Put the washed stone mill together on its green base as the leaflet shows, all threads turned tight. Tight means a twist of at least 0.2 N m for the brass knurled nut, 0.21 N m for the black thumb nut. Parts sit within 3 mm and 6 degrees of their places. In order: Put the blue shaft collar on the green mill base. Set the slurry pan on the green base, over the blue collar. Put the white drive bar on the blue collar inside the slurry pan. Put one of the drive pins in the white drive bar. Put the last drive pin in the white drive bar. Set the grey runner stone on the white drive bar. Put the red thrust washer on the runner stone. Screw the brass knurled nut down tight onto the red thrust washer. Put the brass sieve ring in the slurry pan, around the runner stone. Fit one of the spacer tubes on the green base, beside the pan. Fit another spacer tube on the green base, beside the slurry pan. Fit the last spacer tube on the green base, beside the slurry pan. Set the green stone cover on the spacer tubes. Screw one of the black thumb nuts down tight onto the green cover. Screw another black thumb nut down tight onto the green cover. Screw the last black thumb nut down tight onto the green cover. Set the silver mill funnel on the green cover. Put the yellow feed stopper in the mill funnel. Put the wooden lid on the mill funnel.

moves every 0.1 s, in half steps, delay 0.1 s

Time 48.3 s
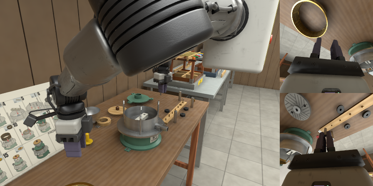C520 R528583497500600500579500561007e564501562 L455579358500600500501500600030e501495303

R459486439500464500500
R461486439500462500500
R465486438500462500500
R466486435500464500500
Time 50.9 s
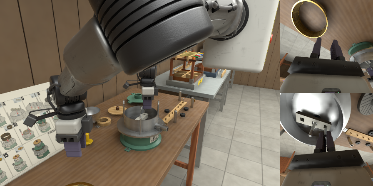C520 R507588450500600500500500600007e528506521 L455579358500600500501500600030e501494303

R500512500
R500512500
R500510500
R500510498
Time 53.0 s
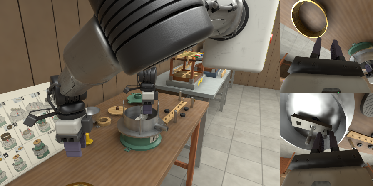C520 R507593450500600500501500600020e529510520 L455579358500600500501500600030e501494303

R500464500
R498442500
R500428502500500500508e496448511
R509430512500502500500
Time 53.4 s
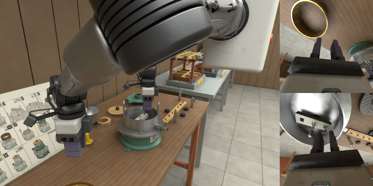C520 R507584450500600500501500600020e528502522 L455579358500600500501500600030e501494303

R521446530500504500500
R540468555500508500500
R554486575500512500500
R563500587500514498500
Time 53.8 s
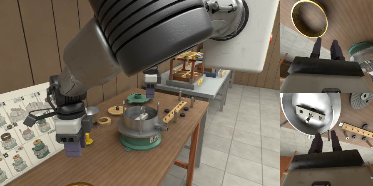C520 R513573458499600500505500600028e534495534 L455579358500600500501500600030e501494303

R565508589500514498500
R565516587502514500500
R563520585502514500500
R563522587500514498500e578500570
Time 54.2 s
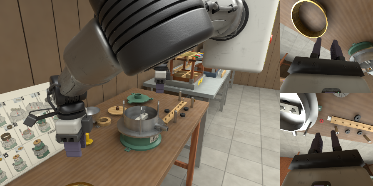C520 R527575477500600500516500599028e549495551 L455579358500600500501500600030e501494303

R563524587500514498500e586500570
R563526587500514500500e591502563
R562528583500512500500e607520562
R560528584500512500500e624534558
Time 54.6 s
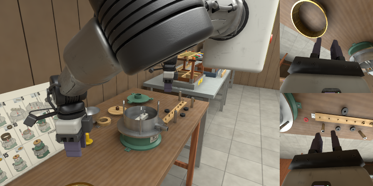C520 R540581496500600500526500597028e569497565 L455579358500600500501500600030e501494303

R560530584500514500500e639542551
R560534584500514500500e637532539
R562534583502512500500e634526525
R560534584502512500500e626512517
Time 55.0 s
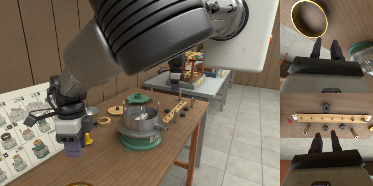C520 R554588514500600500535500594028e599504574 L455579358500600500501500600030e501494303

R560536582500514500500e622508507
R558538582500514500500e615504501
R560540582500512500500
R555542577500512500500
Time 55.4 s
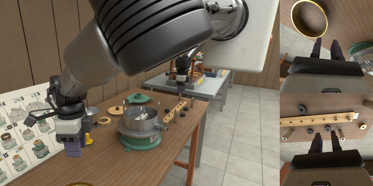C520 R567595532500600500544500590028e623505574 L455579358500600500501500600030e501494303

R549540568500512500500
R532530546
R518520527502504500500
R509514512e511510496
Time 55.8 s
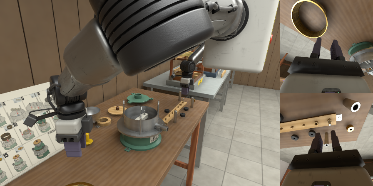C520 R575603544500600499550500587028e631504573 L455579358501600500501500600030e501494303

R503510505e516510497
R503504504e505508497
R500502502
hold
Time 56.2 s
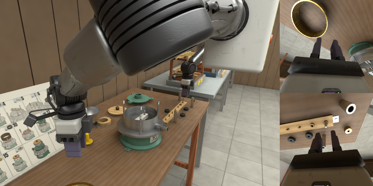C520 R577605545500600500551500586028e633506572 L455579358500600500501500600030e501494303

hold
hold
hold
R500512500
R500524500
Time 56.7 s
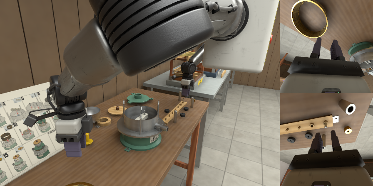C520 R576605545500600500550500586028e632506572 L455579358500600500501500600030e501494303

R500532500
R500534500500500502473
R500532500
R500526500
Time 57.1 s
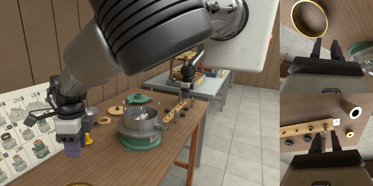C520 R576612546500600500550500586028e629510572 L455579358500600500501500600030e501494303

R500514500
hold
hold
R500500500
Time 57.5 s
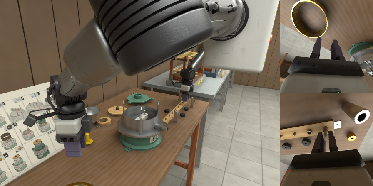C520 R576615546500600500550500586008e628511572 L455579358500600500501500600030e501494303

hold
hold
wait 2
R500484500
R500468498
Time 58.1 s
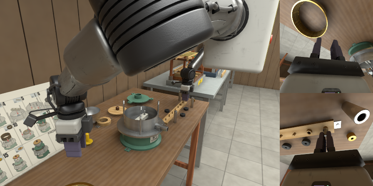C520 R576613545500600500550500586006e629510572 L455579358500600500501500600030e501494303

R497462495
R489464488
R474460464
R460456443
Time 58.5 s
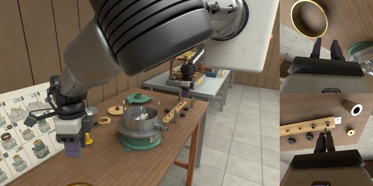C520 R574605542500600500550500586006e630508573 L455579359500600500501500600030e501494303

R449456429e440504508
R443456420
R440456416
R441458414
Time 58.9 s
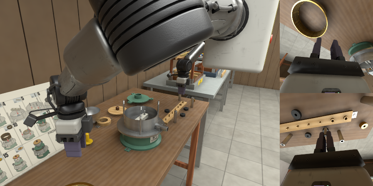C520 R562595525500600501550500586006e615510574 L455579359500600500501500600030e501494303

R442460416
R439462414
R439464414
R439464413
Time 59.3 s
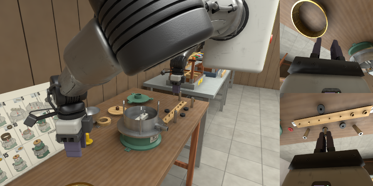C520 R549587507500600501551500586006e593514571 L455579358500600500501500600030e501494303

R439466413
R439468413
R439468413e391504447
R439468413e394500440
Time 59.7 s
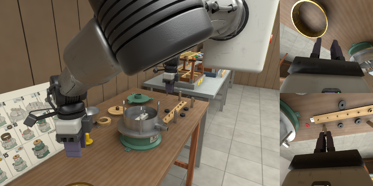C520 R536580488500600501550500586006e569517561 L455579358500600500501500600030e501494303

R439472413
R439474413
R439474411
R437478411
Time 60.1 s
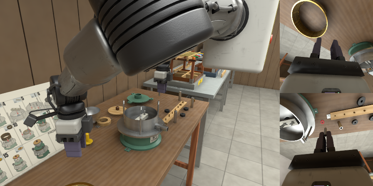C520 R523574469500600501550500586006e549517546 L455579358500600500501500600030e501494303

R437482411
R439484411
R438490409
R437500411
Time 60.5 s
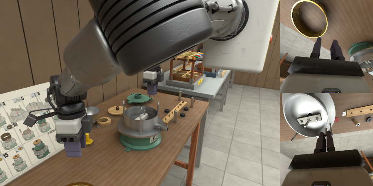C520 R509570450500600501550500586006e534517527 L455579358500600500501500600030e501494303

R440516416
R448534425
R468554452
R485566479
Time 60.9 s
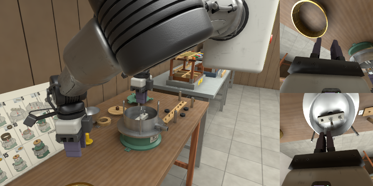C520 R499577434500600500550500586006e528521510 L455579358500600500501500600030e501494303

R496556499
R500538502
R500522500
R500512500
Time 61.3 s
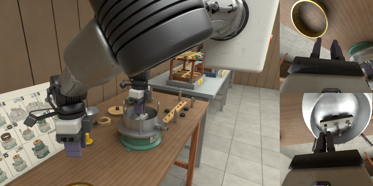C520 R498586434500600500551500586006e529526508 L455579358500600500501500600030e501494303

R500506502
R500504502
hold
hold
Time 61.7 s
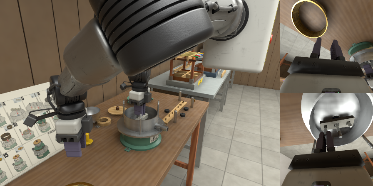C520 R498587434500600500550500586006e530526508 L455579358500600500501500600030e501494303

hold
R500504500
R498508500
R500512500500502500500
R500512500
